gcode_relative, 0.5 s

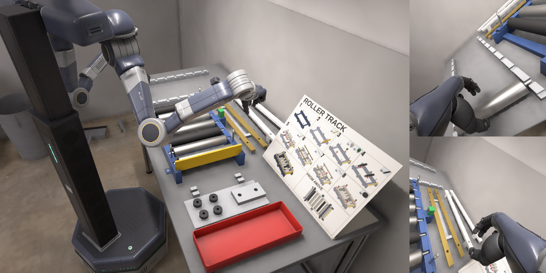R 362 -552 231, 24 5 -97, 95 17 25, 30, tips 15 24 124, 24 69 126, 6 69 125, -10 40 65, -21 39 59. L 411 165 75, 1 1 -100, -87 49 0, 62, tips 15 -8 124, 23 -85 125, 7 -85 126, -10 -40 66, -21 -39 59. Base. Camera -445 -994 794, 61 50 -61, 63 -78 -1

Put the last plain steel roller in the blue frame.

T1 G91 G1 X0.0 Y0.0 Z0.0 A0.0 B0.0 C0.0 S29.6
T2 G91 G1 X-0.5 Y1.1 Z-22.7 A-0.3 B0.5 C-0.5 S48.8
T2 M100 (thumb) 0.0 -6.7 0.0
T2 M100 (index) 0.0 8.1 0.6
T2 M100 (middle) 0.0 7.9 0.0
